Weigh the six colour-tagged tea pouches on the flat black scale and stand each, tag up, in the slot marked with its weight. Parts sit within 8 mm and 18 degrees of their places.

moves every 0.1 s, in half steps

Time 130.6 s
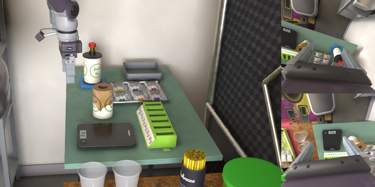C525 R446628558500600501472499596094e417526514 L416613653499600499472501596094e385522601

R498502499 L498500496
B500501497
B500504491
R498500496 L498502499 B500508482
B501513472
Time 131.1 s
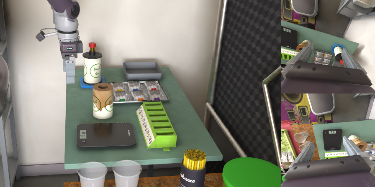C525 R446628558500600501475499597094e416526515 L420613654499600499475501597094e387522602

B501517464
B502521456
B502526447
B503529441
B503532435
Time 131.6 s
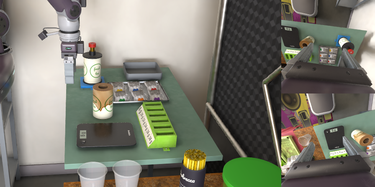C525 R448628557501600500494500600094e412525517 L440614656500600499494501600094e398521608

B503534430
B504536424
B505538422
B505541418
B504541417
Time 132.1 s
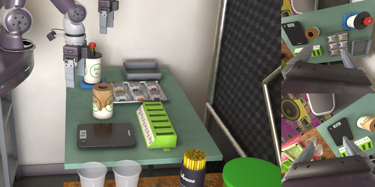C525 R454628550500600501523499597094e406525522 L475613647499600500523501597094e418520613

B504541418
B504541417
B504539419
B504538422
B504536427
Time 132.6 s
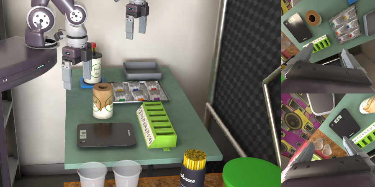C525 R456628544500600500550499586094e403525532 L505613630499600500550501586094e440520615

B503534431
B503531436
B502527443
B502524450
B502521457
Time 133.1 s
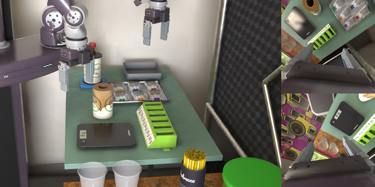C525 R457628539500600500568500574094e404526539 L523614613499600500568501573094e461522612

B502518465
B501513474
B500507484
hold
hold
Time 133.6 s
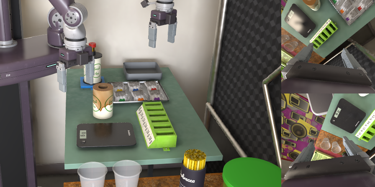C525 R456628537501600500573499569094e404526541 L527613607499600500573501569094e467522609

hold
hold
hold
L493512505503500500500
L484524513507500501500
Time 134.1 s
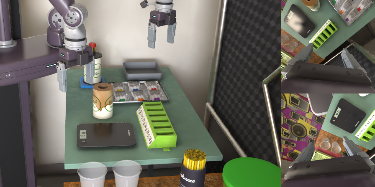C525 R456628538501600500573500569094e404526541 L526614608499600501573500569094e467522609

L472542526513500503500
L459560541517502504495
L447576555522504505500
L442588564523504507497
L438592568523506507500
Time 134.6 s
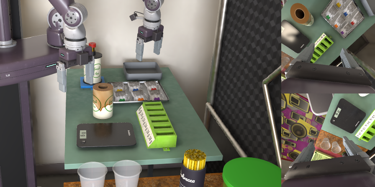C525 R456628538501600500573499569094e404526541 L514633622494598518575492566086e469524610

L437592570522506508496
L437592570519508511500
L437592570515510513500
L437594570514510515500
L438590568510510516500
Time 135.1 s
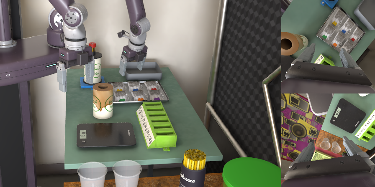C525 R456628538501600500573499569094e404526541 L497657642485594532581493558082e479536616

L445582564507510517500
L451572553507508514497
L463556540505506510500
L478534523503504505500
L488518511
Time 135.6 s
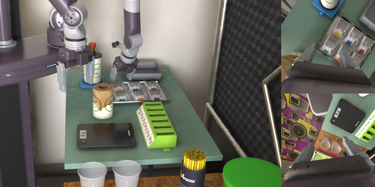C525 R456628538501600500573499569094e404526541 L487672653478591535585500553079e486550625

L495508503502502501500
hold
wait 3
L501502496
L501502493
L501502493
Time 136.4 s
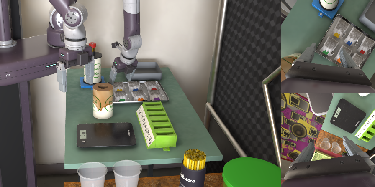C525 R456628538501600500573499569094e404526541 L486673654478591536585500553079e486551626

hold
hold
L500510500500506500500
L500520506500516500495
L502534513502528501500
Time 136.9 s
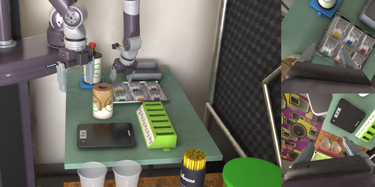C525 R456628537501600500573499569094e404526541 L486675654480591537588500548074e486553626

L506548518503538500495
L505556522501544498500
L503558521500540500500
L501554517500528500500
L501546511
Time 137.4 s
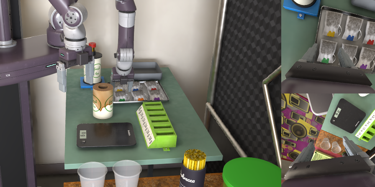C525 R456628538501600500573499569094e404526541 L487687660491591542598501519069e484566630

L499534507
L499520502501500498484
L498510499
hold
hold
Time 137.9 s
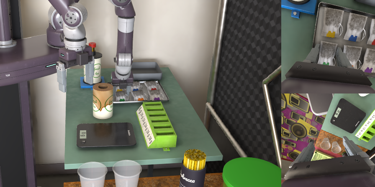C525 R456628537501600500573499569094e404526541 L487693662493590542599500516055e484571631

hold
hold
L500492497
L501478493
L504460483500490500500
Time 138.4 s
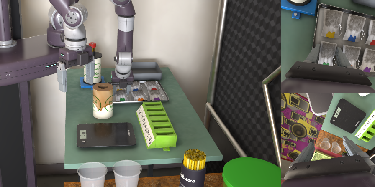C525 R456628538501600500573500569094e404526541 L487691662493590542599500516054e483569631

L509450468500478497500
L517458443500460494500
L524468423499444492500
L527478410498434490500
L528482403496430486500
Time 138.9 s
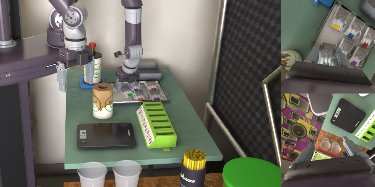C525 R456628537501600500573500569094e404526541 L492680647483591537584494553054e489559620

L525486395493428486500
L517488388490424487500
L511496383488424492500
L501504382484426497500
L490508383484426500500
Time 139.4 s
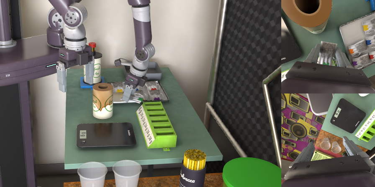C525 R456628537501600500573500569094e404526541 L496678619473595516532493595054e494555607

L480510382485426503500
L470510382483428507500
L463510384485428508500
L459510385488428511500
L459510391491430511500
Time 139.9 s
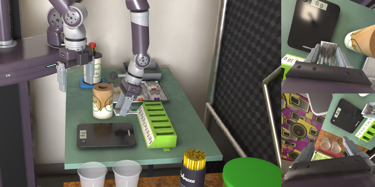C525 R456628537501600500573500569094e404526541 L488680589467594487467502594054e493557597

L461510395491430511500
L463512405494436510500
L472510426495450509500
L481506449496466507500
L491504471497482503500
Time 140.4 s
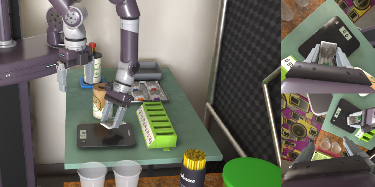C525 R456628537501600500573500569094e404526541 L480682569471591469426500567054e487561588

L496504486499492502500
hold
hold
L501502496
hold
hold
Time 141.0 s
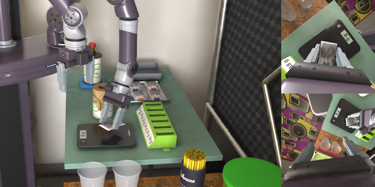C525 R456628538501600500573499569094e404526541 L479682567472590467424500565054e486561587

L497510497499502502500
L493518496497504503500
L491528495497504503500
L493532496497504503500
L495528496497504500500
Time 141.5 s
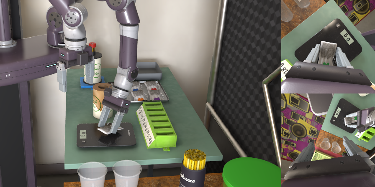C525 R456628537501600500573499569094e404526541 L478687567469589466426500567054e488567587

L497520497500502500524
hold
L500504497500500500500
hold
hold
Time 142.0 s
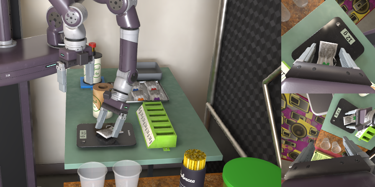C525 R456628537501600500573499569094e404526541 L477689567469589466426500568078e488569587

L503502500497500503500
L507500504493500508500
L512500508487500512500
L515500513482500518500
L518500516477500520500
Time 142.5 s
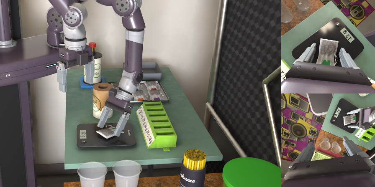C525 R456628537501600500573499569094e404526541 L479689569461582457426500567078e494572593

L517500517477500520500
L514500512483500517500
L509502508488500514500
L505504504493500508500
hold
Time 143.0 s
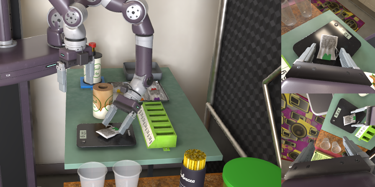C525 R456628537501600500573499569094e404526541 L482688573451568446426500567078e500580603

hold
L500502497500500500500
hold
hold
L500506494500502500500
L498510493500502500475
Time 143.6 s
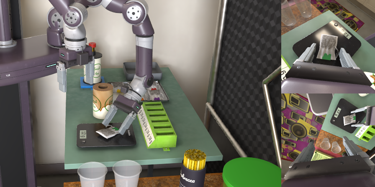C525 R456628538501600500573499569094e404526541 L482689573450568446427500568078e500581603

L497508495501502498500
hold
hold
hold
hold
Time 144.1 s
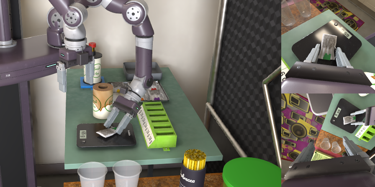C525 R456628538501600500573499569094e404526541 L482689572450568447427500568053e500581602

L500494497
L503482497
L507466501506498502500
L516456506514496502500
L532458515530490502500
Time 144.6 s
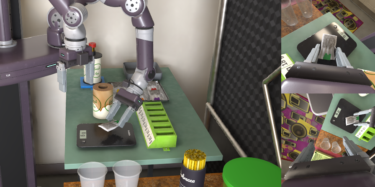C525 R456628538501600500573500569094e404526541 L485681574451572451425495566053e499573602

L547466522543486502500
L557472528550482501500
L559474530551480496500
L558476531552480492500
L556476533552478489500
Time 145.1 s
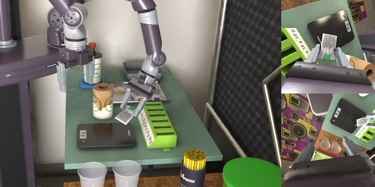C525 R456628538501600500573500569094e404526541 L499673583460589479415472544053e496559598

L556478533549476486500
L558480531548476484500
L558482534547476482500
L558482534547476480500
L558484534548474475500
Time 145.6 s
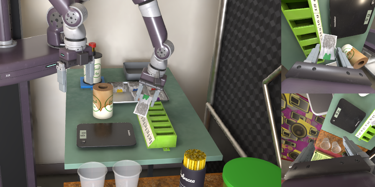C525 R456628538501600500573500569094e404526541 L514667592475596511404474511053e494552593

L558488534548474472500
L556498533543474471500
L552506529539478473500
L541510522530484478500
L527512515522490484500
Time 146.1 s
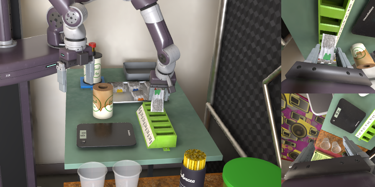C525 R456628537501600500573499569094e404526541 L527667600491591539401496487053e495556588

L515510507513494490500
hold
L501504498
hold
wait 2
L497506497
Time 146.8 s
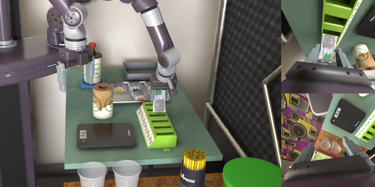C525 R456628538501600500573499569094e404526541 L528668601493590543401499485053e495559587

L493512499501500498500
L491524495498498499500
L494534489496500499500
L499536486493500499500
L503534481491500498500
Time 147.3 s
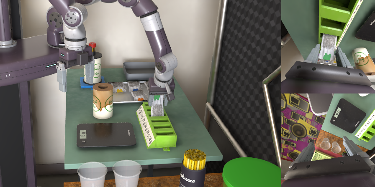C525 R456628537501600500573499569094e404526541 L527674600494591541401500485053e496562586

L503532481487500497500
L502528483484500497500
L502520486486500498500
L501514490490500499521
hold
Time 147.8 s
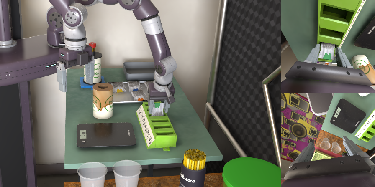C525 R456628538501600500573499569094e404526541 L527680597495595531401500484053e497564588

L501504496
hold
hold
hold
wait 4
L498504499
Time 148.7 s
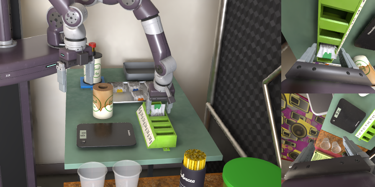C525 R456628538501600500573499569094e404526541 L527680597495595529401500484074e497564588

hold
hold
hold
L501484490
L500466487500502500500
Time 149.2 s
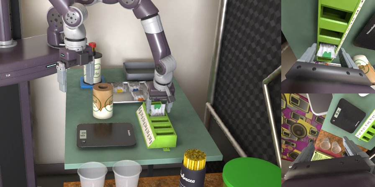C525 R456628538501600500573500569094e404526541 L527678596496595529401500484074e497564588

L497448495499518504500
L488440511499536510500
L481452534500554516500
L477474554502570523500
L476490564502576525500
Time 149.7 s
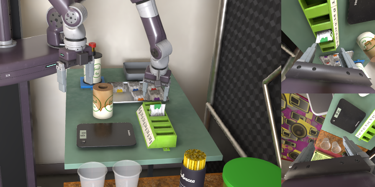C525 R456628538501600500573499569094e404526541 L523666604497595530405487530074e492551593

L476498564502578525500
L476504561503578527500
L476508561505576528500
L479512561504576530500
L482516561504576530497
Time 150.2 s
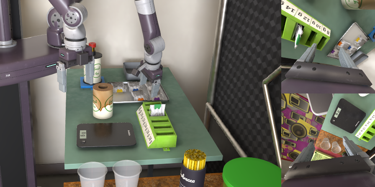C525 R456628537501600500573499569094e404526541 L517668622495594533454468583074e492549602

L483520562502576531500
L483520559502574531500
L485520561501576530500
L485522561499574531500
L486522562501576533500
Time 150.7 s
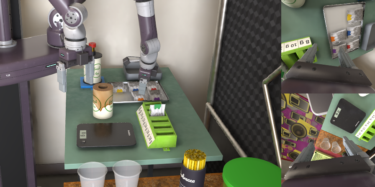C525 R456628538501600500573499569094e404526541 L512673639493593536527467590071e496552612

L490520560501576533500
L490522560501576533500
L489522559499574531500
L490522557498574533500
L491522556499572531500
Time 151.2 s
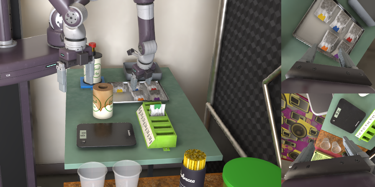C525 R456628538501600500573499569094e404526541 L510678654491592538582485555071e498556624

L492520546501560527500
L494516534500546521500
L497510519501528511500
L499506507502512504500
hold
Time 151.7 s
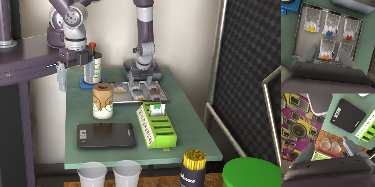C525 R456628538501600500573499569094e404526541 L508681662491591541598500521071e499560631

L500502497500500500500
hold
hold
L498508499
L497518500
